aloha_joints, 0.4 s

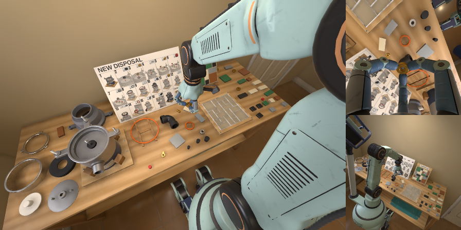R joints 5 -4 122 0 50 -120, 338 -34 170, 1 -1 -100, -42 91 -2, 22, tips 0 -21 132, 16 8 132, -15 8 132. Torso joints 180. Base. Camera 42 180 637, 50 -23 -83, -42 -91 0
[0.092, -0.064, 2.136, 0.006, 0.871, -2.099, 0.15, 0.000, -0.021, 0.132, 0.016, 0.008, 0.132, -0.015, 0.008, 0.132, 0.180, 0.000, 0.000, 0.000]

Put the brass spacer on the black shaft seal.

[-0.228, -0.088, 2.048, -0.048, 0.990, -1.916, 0.05, 0.000, -0.020, 0.131, 0.013, 0.007, 0.130, -0.012, 0.005, 0.130, 0.180, 0.000, 0.000, 0.000]
